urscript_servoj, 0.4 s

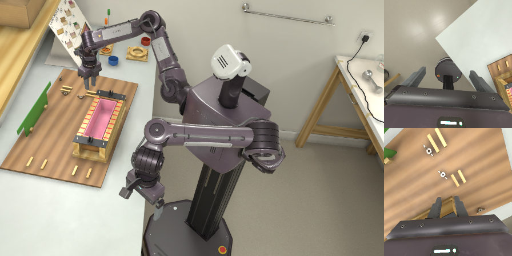R joints 32 129 -75 89 -54 34 -32, 136 -701 121, 0 1 -100, -99 -14 -1, 32. L joints 143 6 -127 79 -74 57 153, 510 52 327, 0 0 -100, 0 -100 0, 110. Torso joints 730. Base. Camera 990 458 1280, -61 -38 -69, -65 74 17
servoj([0.5554, 2.2564, -1.3057, 1.5503, -0.9497, 0.5929, -0.5670]) # right
rq_move(181) # right
servoj([2.4989, 0.0978, -2.2234, 1.3825, -1.2940, 0.9950, 2.6790]) # left
rq_move(0) # left
set_torso([0.730])
set_base([0.000, 0.000, 0.0000])

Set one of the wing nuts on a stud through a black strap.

servoj([0.3359, 2.0663, -1.2795, 1.3091, -0.7710, 0.6614, -1.0534]) # right
servoj([2.5016, 0.1032, -2.2212, 1.3891, -1.2946, 0.9933, 2.6803]) # left
set_base([0.000, 0.000, 0.0002])
